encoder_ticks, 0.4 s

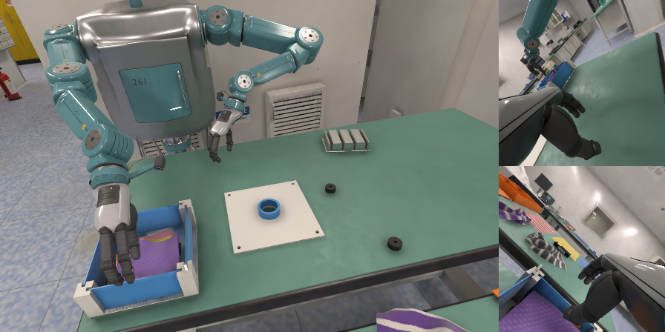R joints 89 -11 -98 21 41 -33 62, 779 -4 116, 39 2 -92, 92 6 39, 58, tips 15 10 124, 21 83 126, 4 84 125. L joints 48 74 -74 144 27 -47 44, 347 185 38, 6 -6 -100, -77 63 -8, 61, tips 15 -9 125, 21 -85 125, 4 -85 125. Torso joints 266. Base. Camera 1102 175 503, -81 10 -57, 18 98 -8
3062,1918,929,2285,2514,1676,2752,58,15,10,124,21,83,126,4,84,125,2591,2892,1206,3682,2361,1515,2545,61,15,-9,125,21,-85,125,4,-85,125,266,0,0,2048

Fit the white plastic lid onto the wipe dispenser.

3106,2039,973,2558,2431,1531,2837,58,16,10,125,21,84,126,4,83,125,2592,2893,1207,3684,2362,1514,2545,61,15,-9,125,21,-85,125,4,-85,125,265,0,0,2048
